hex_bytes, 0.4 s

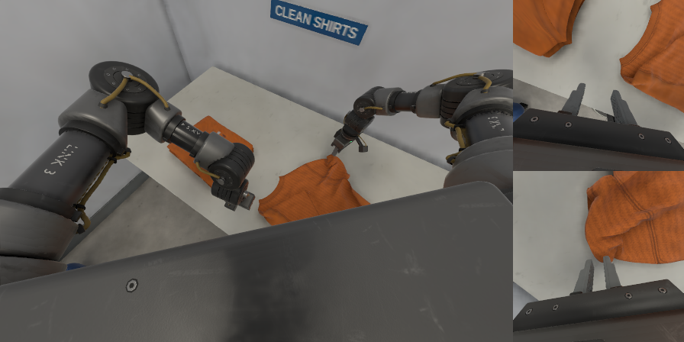R 373 699 473, 0 100 0, -79 0 -61, 19. L -62 622 212, 2 98 18, 91 6 -41, 48. Base. Head -12 62. Camera 763, 0 88 47, 100 0 0

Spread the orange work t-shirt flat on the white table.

8007D27F17EC8177FE8C080080080080080080090A800800800800800
